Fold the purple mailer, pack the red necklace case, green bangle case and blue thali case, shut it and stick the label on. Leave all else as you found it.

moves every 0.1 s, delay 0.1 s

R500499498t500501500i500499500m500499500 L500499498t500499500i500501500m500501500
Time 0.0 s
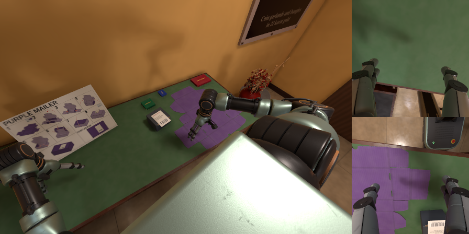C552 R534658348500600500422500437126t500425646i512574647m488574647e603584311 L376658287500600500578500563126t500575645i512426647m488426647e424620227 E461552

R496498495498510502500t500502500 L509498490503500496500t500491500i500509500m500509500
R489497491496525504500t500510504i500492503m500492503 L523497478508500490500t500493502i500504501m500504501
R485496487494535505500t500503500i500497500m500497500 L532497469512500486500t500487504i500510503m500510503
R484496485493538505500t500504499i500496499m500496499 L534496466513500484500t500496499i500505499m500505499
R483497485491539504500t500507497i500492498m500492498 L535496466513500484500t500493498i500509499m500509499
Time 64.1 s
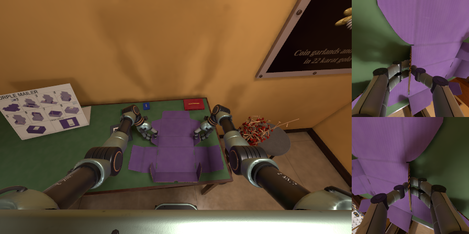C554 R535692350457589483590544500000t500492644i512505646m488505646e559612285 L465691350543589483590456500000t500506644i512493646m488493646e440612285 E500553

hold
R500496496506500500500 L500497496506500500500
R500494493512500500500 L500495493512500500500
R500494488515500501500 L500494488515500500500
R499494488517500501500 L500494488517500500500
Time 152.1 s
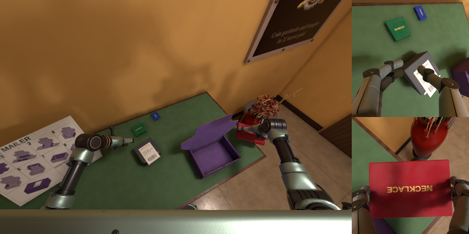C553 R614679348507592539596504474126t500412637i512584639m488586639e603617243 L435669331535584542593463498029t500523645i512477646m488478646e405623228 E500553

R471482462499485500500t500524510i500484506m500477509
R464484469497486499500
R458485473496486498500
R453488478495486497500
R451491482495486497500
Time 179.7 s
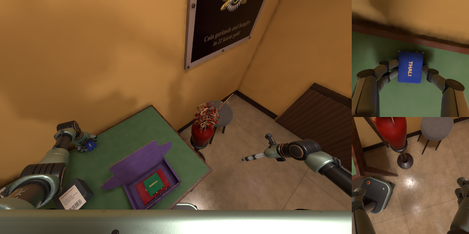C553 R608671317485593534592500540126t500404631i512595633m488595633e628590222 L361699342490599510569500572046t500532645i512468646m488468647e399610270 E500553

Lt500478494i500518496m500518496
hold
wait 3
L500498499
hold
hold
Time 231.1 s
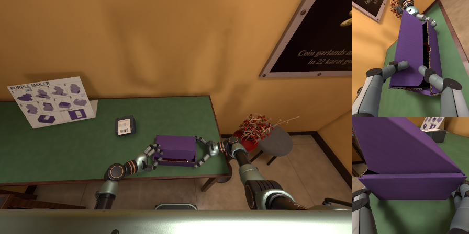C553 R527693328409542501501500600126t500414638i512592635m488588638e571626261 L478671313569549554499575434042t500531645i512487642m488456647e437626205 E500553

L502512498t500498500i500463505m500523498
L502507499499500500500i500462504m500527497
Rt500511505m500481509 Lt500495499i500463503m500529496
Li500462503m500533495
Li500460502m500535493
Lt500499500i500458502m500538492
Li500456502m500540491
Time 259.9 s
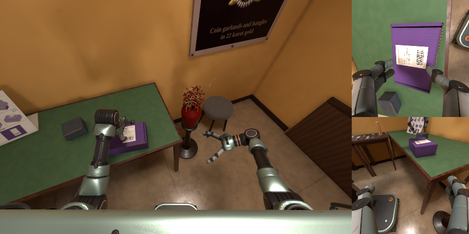C553 R542674327409542500500500600126t500417641i512582642m488582642e583625251 L429659344492592537518538409068t500543645i512458647m488458647e430630246 E500553

L505479476516500504500t500506500i500494500m500494500
L504479476515500504500
L503485483511500502500
hold
hold
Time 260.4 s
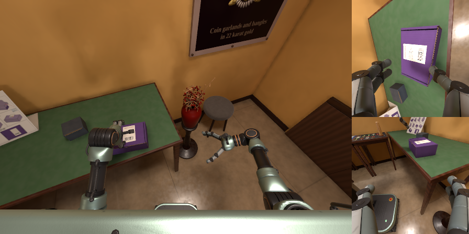C553 R542674327409542500500500600126t500417641i512582642m488582642e583625252 L430651335489582556516558420079t500549645i512453647m488452647e433631228 E500553

hold
hold
hold
L500498497
L500499497
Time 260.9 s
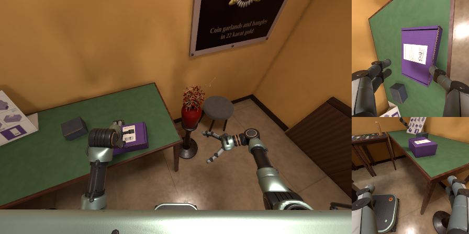C553 R542674327409542500500500600126t500417641i512582642m488582642e583625251 L430651335489582556516557420080t500549645i512452647m488452647e433631228 E500553

hold
hold
hold
hold
hold
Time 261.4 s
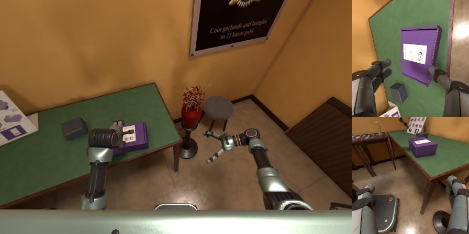C553 R542674327409542500500500600126t500417641i512582642m488582642e583625251 L430651335489582556516557420080t500549645i512452647m488452647e433631227 E500553

hold
hold
hold
hold
hold
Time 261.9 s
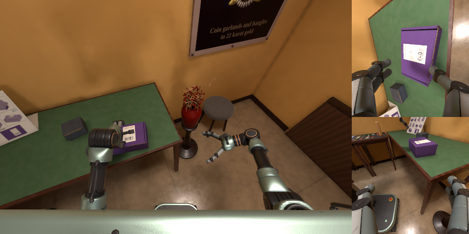C553 R542674327409542500500500600126t500417641i512582642m488582642e583625252 L430651335489582556516557420080t500549645i512452647m488452647e433631228 E500553

hold
hold
hold
hold
hold
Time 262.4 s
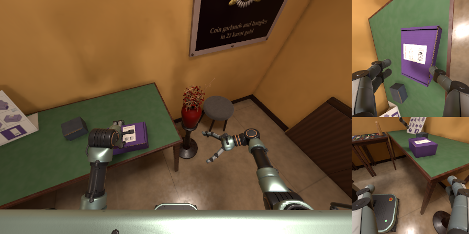C553 R542674327409542500500500600126t500417641i512582642m488582642e583625252 L430651335489582556516557420080t500549645i512452647m488452647e433631228 E500553

done
